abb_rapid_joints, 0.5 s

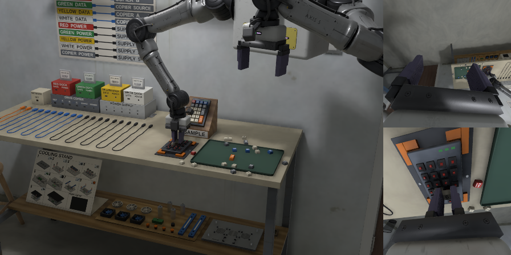R joints 36 71 -123 115 7 -40 -103, 98 -396 54, 0 0 -100, -31 95 0, 18. L joints 77 41 -58 102 85 -115 57, 523 225 538, 0 0 -100, 0 -100 0, 94. Torso joints 587. Base. Camera 1516 783 800, -74 -58 -35, -62 79 1
T_ROB_R: MoveAbsJ [35.7,71.3,-122.9,114.6,6.7,-39.8,-102.9], vmax, fine, tool0;
T_ROB_R: g_MoveTo 17.5;
T_ROB_L: MoveAbsJ [77.3,40.6,-57.8,101.9,84.9,-115.1,57.4], vmax, fine, tool0;
T_ROB_L: g_MoveTo 94.0;
Set_torso [586.7];
Set_base [0.0,0.0,0.0];

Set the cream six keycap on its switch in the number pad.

T_ROB_R: MoveAbsJ [35.4,70.5,-122.7,113.7,6.7,-39.5,-102.5], vmax, fine, tool0;
T_ROB_R: g_MoveTo 32.5;
